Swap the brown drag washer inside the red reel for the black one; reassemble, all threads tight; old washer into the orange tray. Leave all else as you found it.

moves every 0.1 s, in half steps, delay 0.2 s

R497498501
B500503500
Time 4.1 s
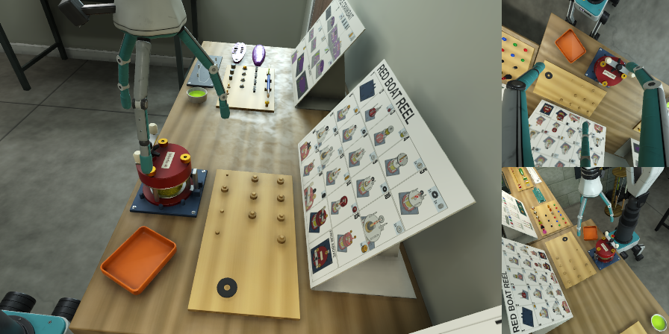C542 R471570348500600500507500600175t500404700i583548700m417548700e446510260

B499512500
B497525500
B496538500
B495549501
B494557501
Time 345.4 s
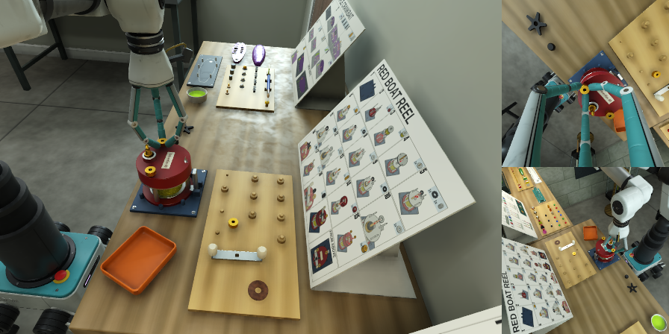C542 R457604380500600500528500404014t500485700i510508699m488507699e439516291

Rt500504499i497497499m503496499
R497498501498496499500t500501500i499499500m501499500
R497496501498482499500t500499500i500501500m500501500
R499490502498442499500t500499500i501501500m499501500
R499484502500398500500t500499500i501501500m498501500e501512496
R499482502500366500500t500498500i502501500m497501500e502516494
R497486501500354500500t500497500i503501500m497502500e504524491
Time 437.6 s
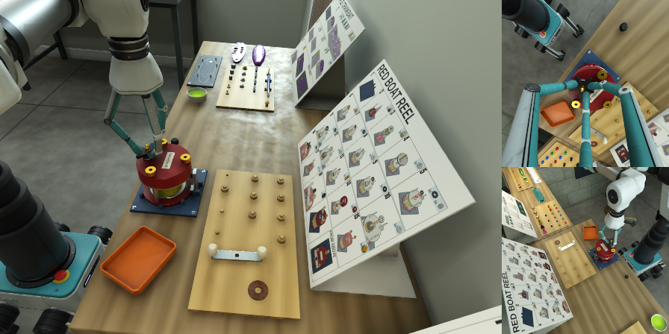C542 R454602369500600500600500492016t500476698i510505700m493506699e436530279

hold
hold
Ri481497493m513493495
hold
Rt500503500i490499497m507496498
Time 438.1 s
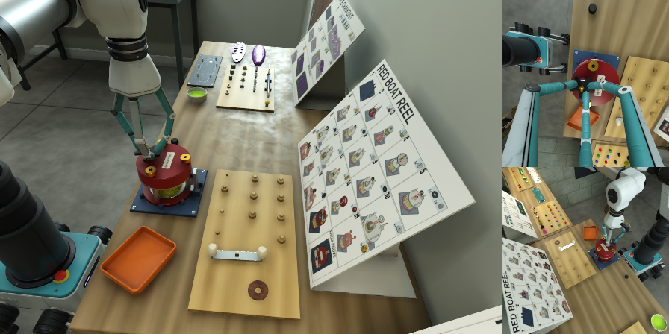C542 R454602368500600500591499459016t500476698i511505700m494505699e436529278

Rt500501500i500500501m500500499
R497496501t500499500i501500500m499500500
Rt500499500i501501500m499501500
Rt500498500i501502500m498501500
Rt500497500i501502500m497501500
Rt500491500i510507499m489505500
Rt500493500i511508499m485507500
Rt500497500
Rt500502500
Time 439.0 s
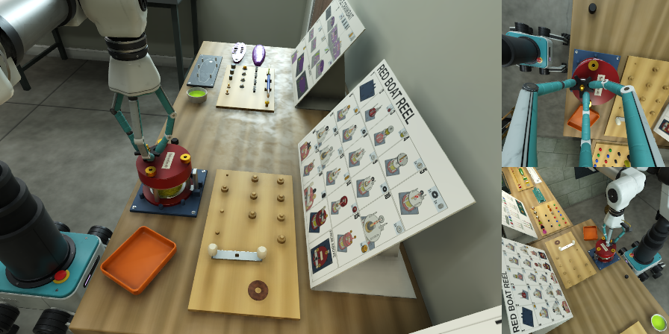C542 R454602368501600500591499459035t500467699i519510700m485510699e436529279

R499496502t500504500
R499492502t500504500m499500500
R499478502t500504500i499500500
R497458501e493474497
R497454503
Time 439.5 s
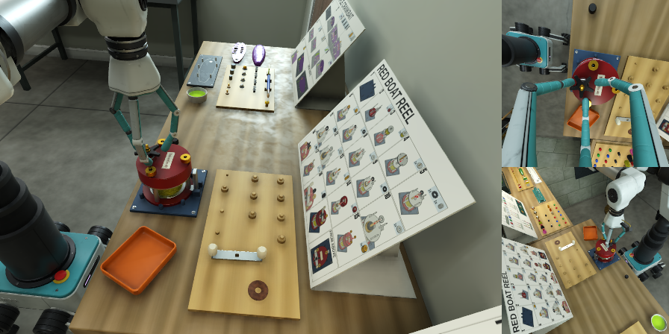C542 R454602368500600500591499459045t500469699i525514699m476514699e436529279

R497466503
hold
hold
hold
R520480488500484500500t500501500i498499500m502499500
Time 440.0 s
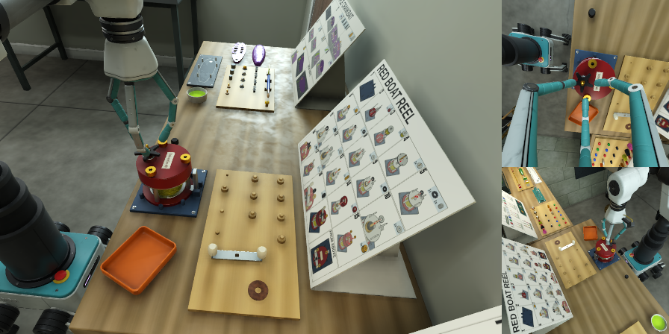C542 R454595368501600500591499459043t500472699i524514699m476514699e435525279

R544468470500466500500t500504500i496498500m504498500
R578468446500448500500i496498500m504498500
R601482427500438500500t500504500i496498500m504498500
R615492418500432500500t500503500
R621496413500430500500t500501500i498498499m502498499e490524477
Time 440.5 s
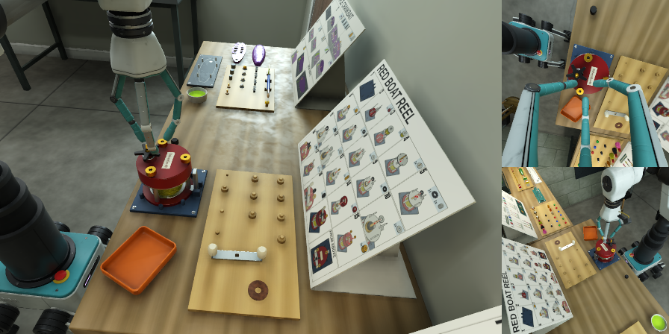C542 R460592364500600500596500473035t500475699i521512699m479512699e434525276

R621498413498428499500t500505499i492495498m508495498
R620498415498428499500t500499500i500499500m500499500
R618502415498428499500t500504499i495497499m505497499
R618508415499430497500t500499501i504503501m496502501
R612530421499430497500i503502501m497502501
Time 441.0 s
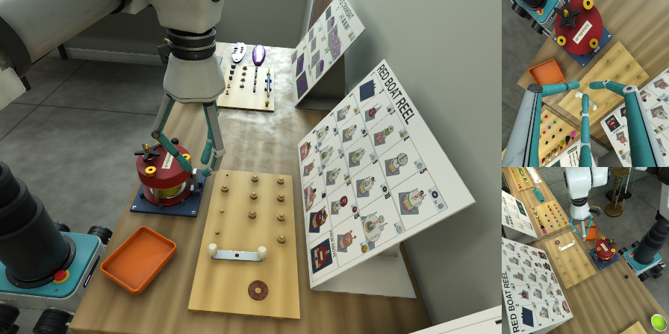C542 R485591346499600500597501523022t500480698i514508698m486508698e432530272

R603556426499430497500e515534516
R580588443499430497500e516544515
R556606459499432497500e510550508
R529598479499444497500
R514574492499460497500
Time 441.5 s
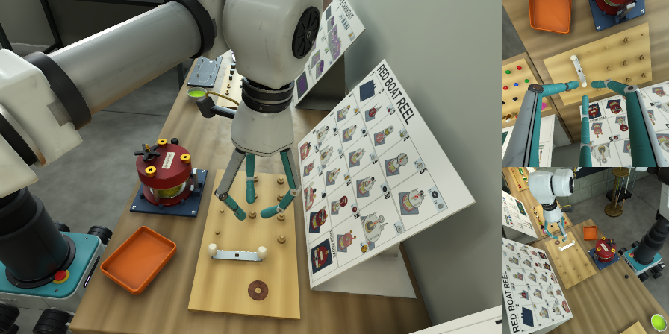C542 R510601328499600501571500571028t500479699i518510699m482510699e435539275

R503540499499478497500
R497518503
hold
hold
hold
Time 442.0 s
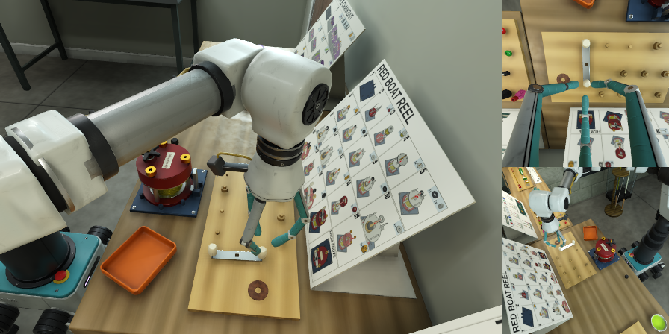C542 R512614326500600500553500585028t500479699i518510699m482510699e436543275

R499504502
R499510502500498500500
R499520504
R498526506500496500500
R498534506
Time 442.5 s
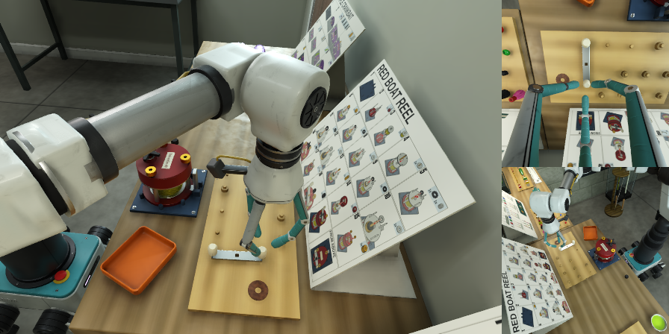C542 R513616326500600500552500585028t500479699i518510699m482510699e436544275

R499538504
R499534502
R499526502
R497516501
hold
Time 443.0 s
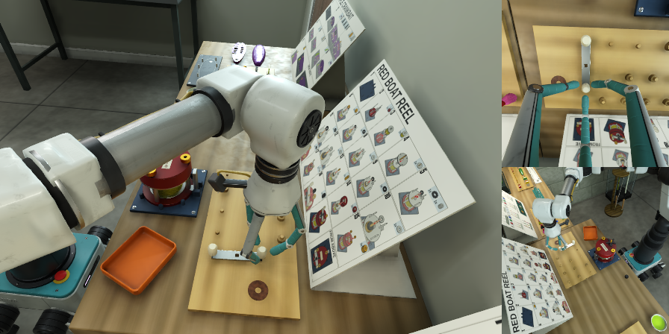C542 R513623327500600500551500586028t500479699i518510699m482510699e436548276

R497502501
hold
hold
hold
Rt500502500i498499500m502499500
Rt500505500i496498500m504498500
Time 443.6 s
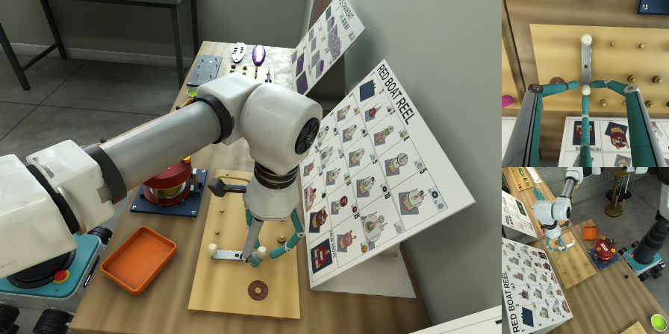C542 R513625327500600500551500586028t500479699i518510699m482510699e436549275

Ri496498500
Rt500505500i496498500m504498500
Rt500505500i496498500m504498500
Rt500505500i496498500m504498500
Rt500505500i501500500m499500500
Rt500503499i495497498m504497498
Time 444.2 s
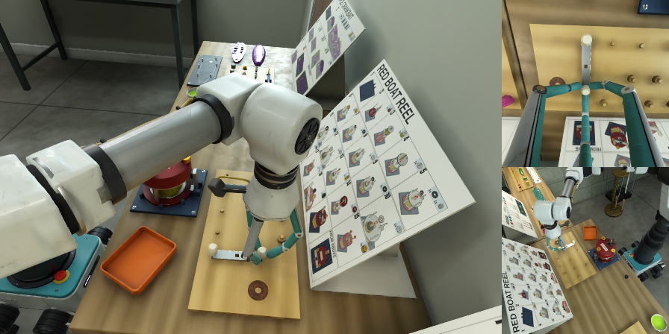C542 R513624327500600500551500586015t500487700i512507700m487507699e436549275

Rt500506497i489494496m510494496
Rt500508496i484491494m516492494
hold
R499496504m514494495
R499494504i485493494
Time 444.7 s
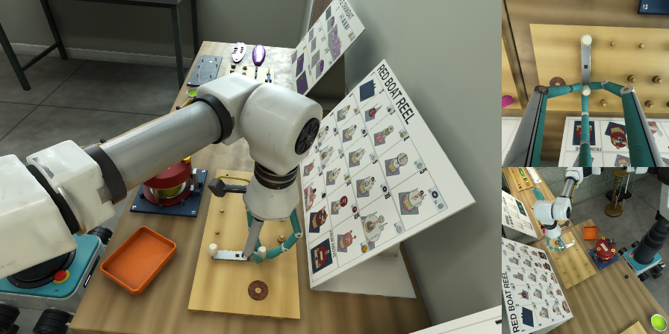C542 R513625326500600500551500586012t500489699i512507699m488506699e436549275

R499490504
R497486501
R497482501
R497474501500498500500
R497448501500484500500
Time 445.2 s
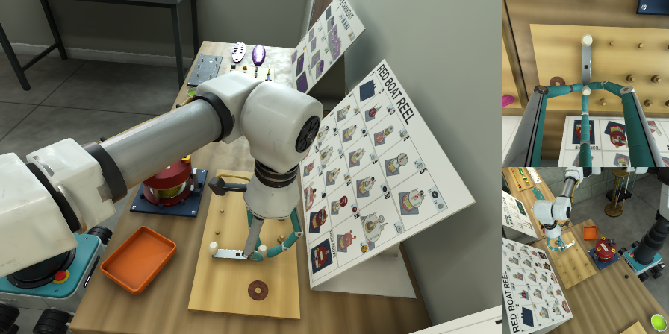C542 R513623327500600500551500586012t500489698i512507699m488506699e436548275

R497414503500468500500m515495494e501458503
R493380508500452500500e497442501
R481360516500444500500e499434504
R460364536500438500500e497440503
R437380557498436499500e494448500
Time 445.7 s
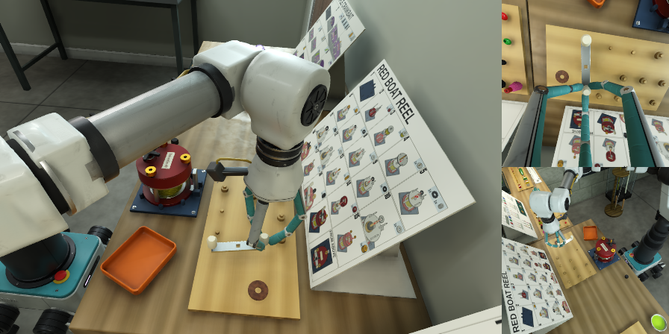C542 R512611327500600500538500592012t500489698i512506699m489506699e436542275

R412414580498434499500i485494494m514495495e494466498
R393446594499434502500e496480499
R386474602499434502500e499490502
R383488605499434502500e503494508
R379494608499434502500e509496516
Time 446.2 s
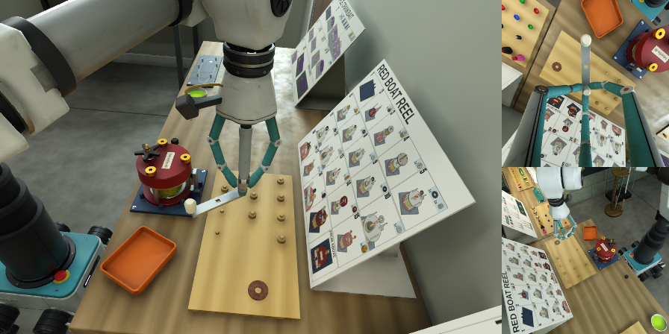C542 R497589341501600500488500599012t500489698i512507699m489507699e434532275

R379498608501436503500
R379498608501436503500
R382500607501436503500
R383500605499436502500
R389504599499438502500e527498553
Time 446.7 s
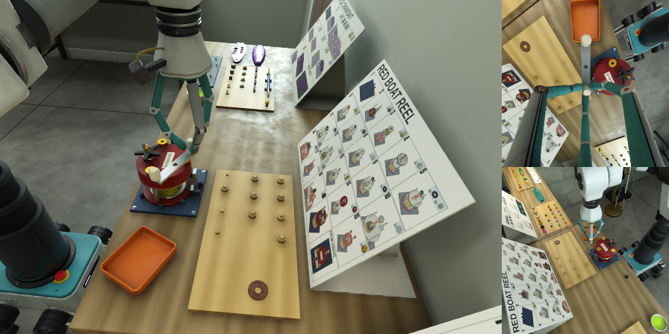C542 R473588363501600500444501583012t500489698i512507699m489507699e438531281

R412512578500450500500t500507498i484494494m515496495e521502545
R441520553502464501500e515512529
R468518526501480503500e507516509
Re502510501
hold
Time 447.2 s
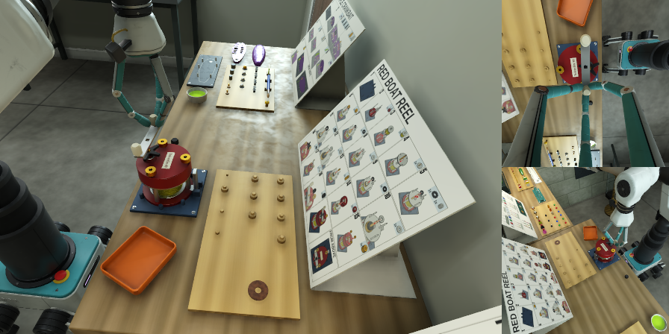C542 R455590379501600499419501558012t500489698i512507699m489507699e442530290

hold
R497500501500500500500
hold
hold
hold
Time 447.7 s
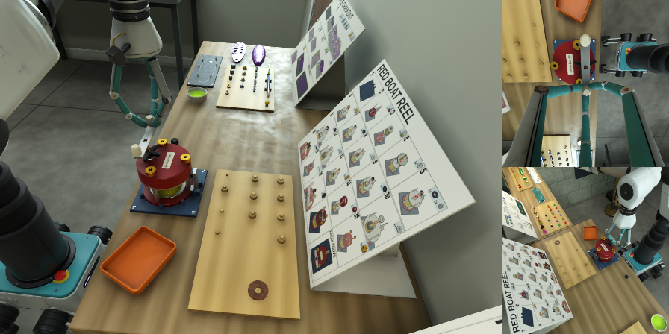C542 R453592380500600500416500555012t500489698i512507699m489507699e442531290

hold
R499502504
R499504504
R499508504
R499506504t500506498i483495493
R497506503
R497506503
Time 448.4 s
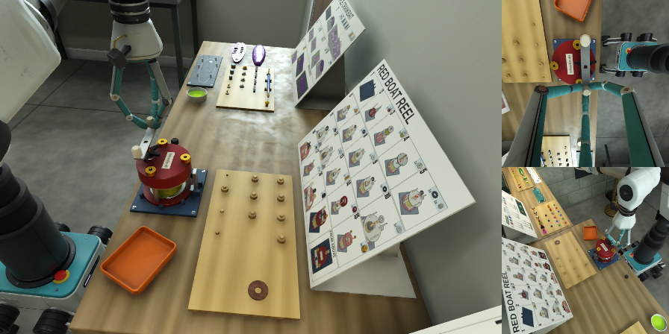C542 R453593380500600500416500555012t500489698i512507699m489507699e442532290

R497508501
R499508502
R499508502
R499508502
R497506501
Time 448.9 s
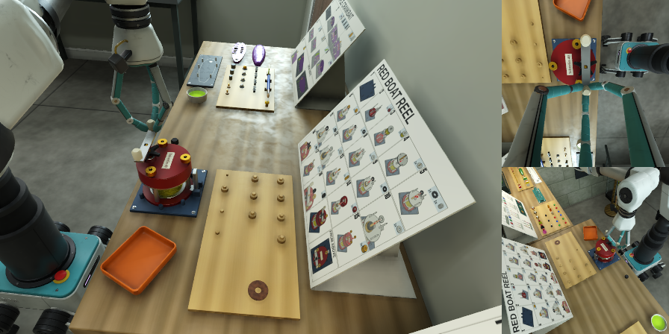C542 R453595380500600500416500555012t500489698i511508699m489507699e442533290

R497506501
hold
hold
hold
hold
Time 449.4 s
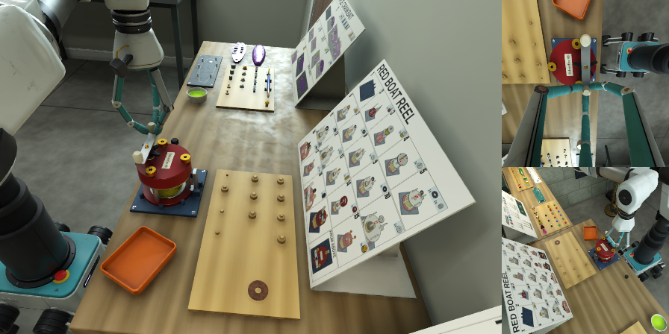C542 R453596380500600500416500555012t500489698i511508699m489507699e443534290

hold
hold
Rt500505499i484493494m515497496
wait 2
Rt500505498m517496494
hold
Rm516496494
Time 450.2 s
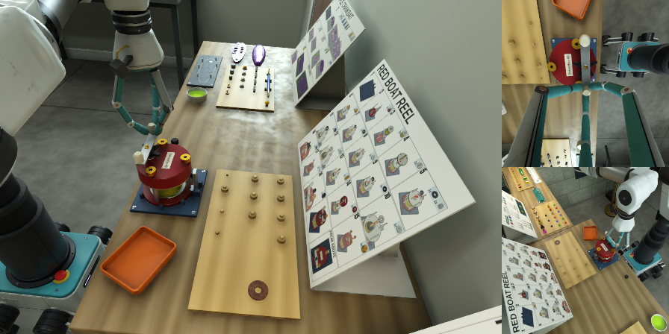C542 R453597380500600500416500555012t500489699i511508699m489508699e443534290

Rt500503499i491497497m508498497
Rt500500501i499500500m500500501
Rt500499500i501500500m499501500
Rt500498500i501501500m499501500
Rt500498500i501501500m499501500
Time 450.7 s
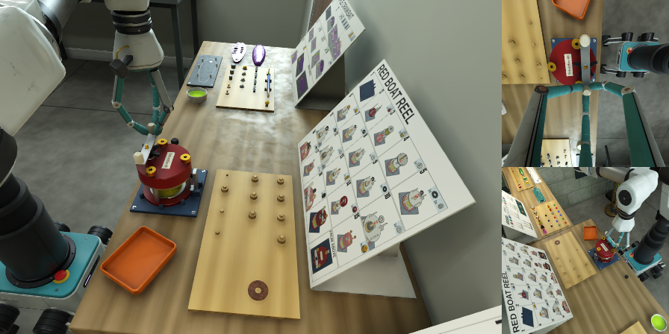C542 R453597380500600500416500555014t500489699i512508699m488508699e443534290

R499498504t500497500i502501500m498501500
Rt500493500i505502500m495502500
Ri504502500m496502500
Rt500496500i502501500m498501500
hold
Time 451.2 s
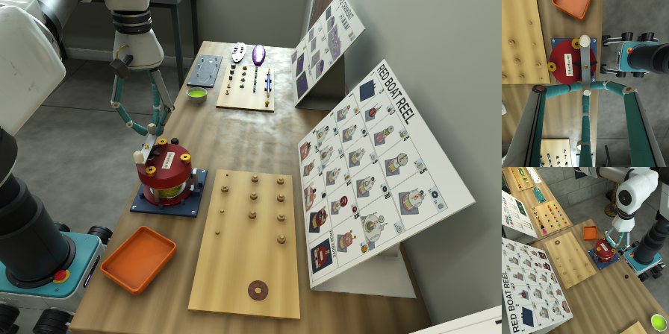C542 R453596380500600500416500555022t500484699i516510699m484510699e443534290

R497496501t500499500
R497490501
R497480501
R499466502
R500454517500492500500
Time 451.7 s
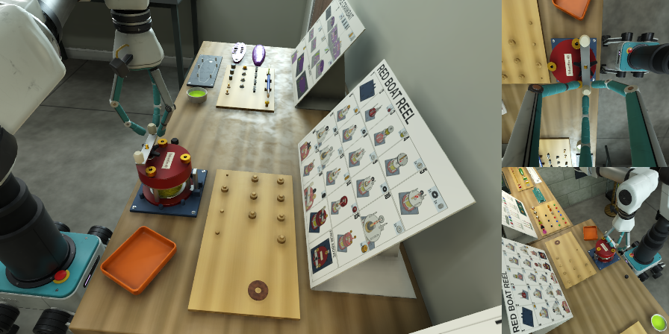C542 R453595380500600500416500555029t500479699i518511699m482511699e443534290

R500448540500480500500
R499456577498466499500
R500474611498456499500
R501504631498448499500e531502621
R501538633500446500500e526520617
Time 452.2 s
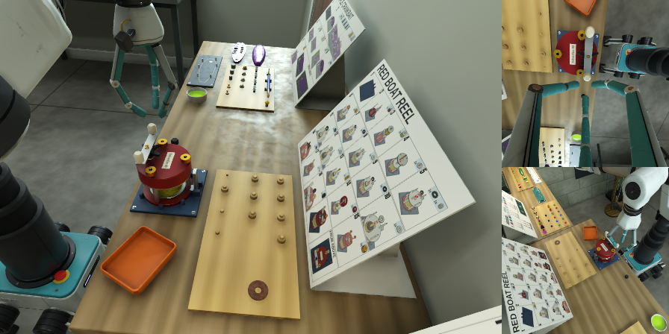C542 R454587387500600500410500544029t500479699i518511699m482511699e444530296

R500574611501444498500
R500606579503444499500
R499628547503444499500
R498636521503446499500
R498622510503454499500
